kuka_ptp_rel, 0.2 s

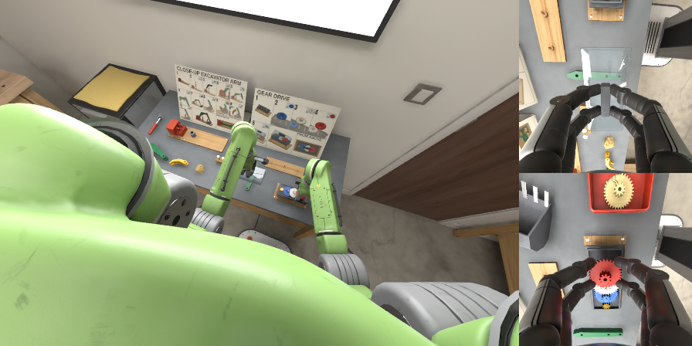R joints -22 -33 68 53 146 108 -15, 398 -69 77, 0 0 -100, -100 -5 0, 25, tips 19 -21 146, 18 20 146, -18 23 146, -18 -23 146. L joints 0 -32 53 89 55 -141 57, 384 199 156, 0 0 -100, -100 -4 0, 7, tips 19 11 146, 18 -12 146, -18 -11 146, -18 12 145. Torso joints 842. Base. Camera 88 23 866, 39 16 -91, 38 -93 0

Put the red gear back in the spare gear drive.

R: PTP_REL {A1 0.03, A2 0.82, A3 -1.27, A4 -0.48, A5 0.62, A6 -1.26, A7 0.58}
R: GRIP(10.1)
L: PTP_REL {A1 -0.01, A2 0.07, A3 -0.02, A4 -0.08, A5 -0.01, A6 0.01, A7 0.00}
L: GRIP(0.0)
